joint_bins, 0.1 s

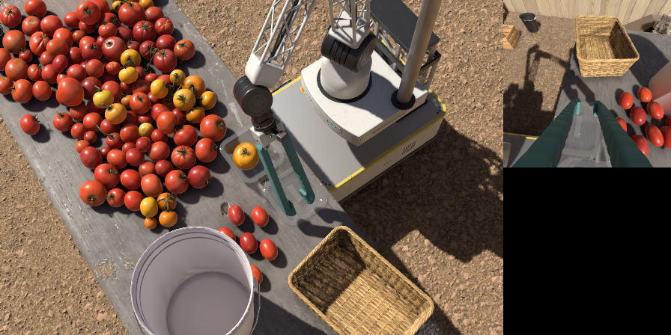R joints -19 5 127 42 45 -100, 554 379 72, 0 50 -87, 100 0 0, 42. Torso joints 159. Camera 974 954 1895, -18 -38 -91, -82 56 -7

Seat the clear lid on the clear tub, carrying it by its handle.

132 126 133 130 127 122 57 128
